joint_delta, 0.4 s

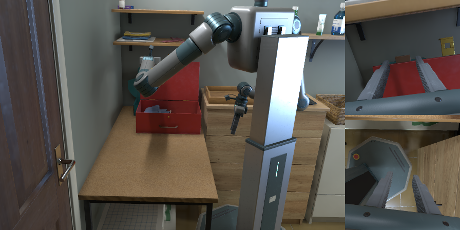R joints -11 18 -67 129 -9 -101 15, 171 -13 869, 14 8 -99, 76 -64 6, 44. L joints 30 41 -34 100 48 -18 2, 773 209 1206, 84 -53 -10, -54 -84 1, 58. Torso joints 944. Base. Camera -1041 1154 1548, 80 -49 -34, -52 -86 2

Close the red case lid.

L530465488460491494494494 B500500500
